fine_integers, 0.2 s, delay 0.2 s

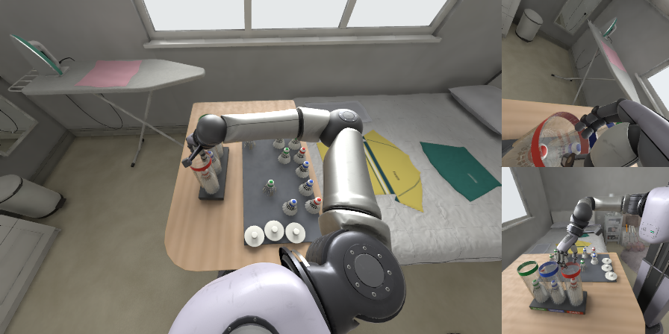R 494 17 280, 0 4 -100, 92 40 2, 29, tips 13 17 105, 20 58 106, 5 59 106, -9 34 54. Base. Head -21 57. Camera 116 -26 736, 50 -19 -84, -36 -93 0
49430,1660,28019,-17118,-26034,-551,2905,1253,1695,10475,2008,5836,10594,536,5884,10553,-859,3387,5373,0,0,0,-3630,10025

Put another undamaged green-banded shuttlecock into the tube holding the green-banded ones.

50339,-7929,27599,-19470,-24501,-175,5095,1254,749,10473,2008,7136,10594,536,7084,10553,-859,3387,5473,-25,-17,-1,-3623,10023
